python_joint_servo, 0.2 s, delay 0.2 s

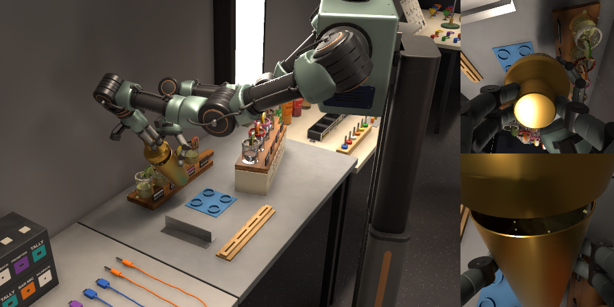R joints 34 -6 59 28 -96 15, 572 -62 181, -9 53 -84, 98 -11 -17, 63, tips 0 -41 145, 12 40 146, -12 39 146. L joints 53 -12 44 23 -106 161, 600 9 286, -24 -46 -86, 83 -55 6, 30, tips 0 23 145, 12 -24 147, -12 -23 147. Torso joints 943. Base. Camera 102 1249 970, 18 -86 -48, -98 -20 0
right.servo_j([0.591, -0.102, 1.027, 0.485, -1.671, 0.254])
right.gripper.move(0.063)
right.move_thumb(0.000, -0.041, 0.145)
right.move_index(0.012, 0.040, 0.146)
right.move_middle(-0.012, 0.039, 0.146)
left.servo_j([0.926, -0.214, 0.762, 0.406, -1.842, 2.807])
left.gripper.move(0.030)
left.move_thumb(0.000, 0.023, 0.145)
left.move_index(0.012, -0.024, 0.147)
left.move_middle(-0.012, -0.023, 0.147)
torso.move(0.943)
base.move(0.000, 0.000, 0.000)

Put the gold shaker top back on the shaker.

right.servo_j([0.590, -0.102, 1.030, 0.484, -1.673, 0.255])
right.gripper.move(0.048)
right.move_thumb(0.000, 0.004, 0.128)
right.move_index(0.012, 0.001, 0.135)
right.move_middle(-0.012, 0.003, 0.136)
left.servo_j([0.923, -0.226, 0.753, 0.390, -1.832, 2.811])
left.gripper.move(0.015)
left.move_thumb(0.000, -0.016, 0.123)
left.move_index(0.012, 0.009, 0.132)
left.move_middle(-0.012, 0.011, 0.132)
